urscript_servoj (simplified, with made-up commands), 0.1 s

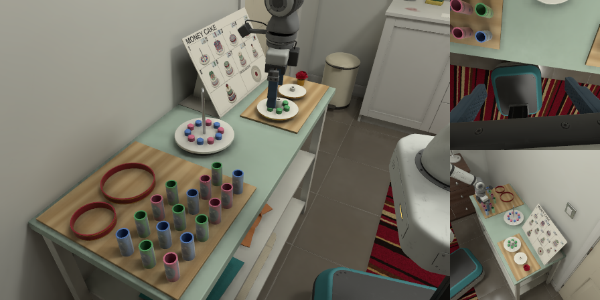R joints 14 16 120 0 44 -14, 480 -110 1018, 0 0 -100, 0 -100 0, 110. Torso joints 530. Base. Camera 396 680 1447, 21 -76 -62, -96 -26 0
servoj([0.2517, 0.2728, 2.0922, -0.0039, 0.7744, -0.2490])
rq_move(0)
set_torso([0.530])
set_base([0.000, 0.000, 0.0000])

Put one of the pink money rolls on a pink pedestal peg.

servoj([0.2507, 0.2606, 2.1072, -0.0035, 0.7700, -0.2485])
set_base([0.038, 0.000, 0.0001])
